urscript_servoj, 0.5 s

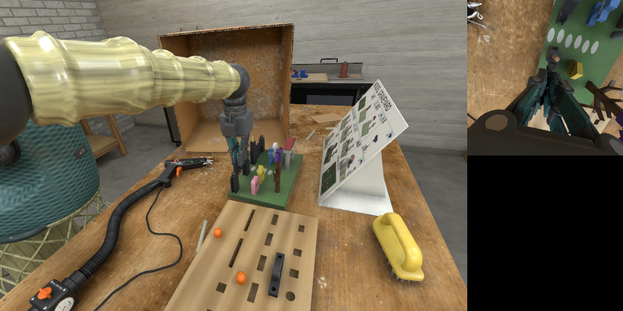R joints 117 34 65 104 -70 -76 0, 726 -86 120, 0 1 -100, 88 -47 0, 7. Torso joints 589. Base. Camera 706 -678 479, 0 86 -51, 100 -5 -8
servoj([2.0385, 0.5983, 1.1265, 1.8147, -1.2277, -1.3181, 0.0037])
rq_move(239)
set_torso([0.589])
set_base([0.000, 0.000, 0.0000])

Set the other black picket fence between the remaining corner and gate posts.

servoj([2.0292, 0.5960, 1.1126, 1.8203, -1.2398, -1.2983, 0.0086])
rq_move(254)
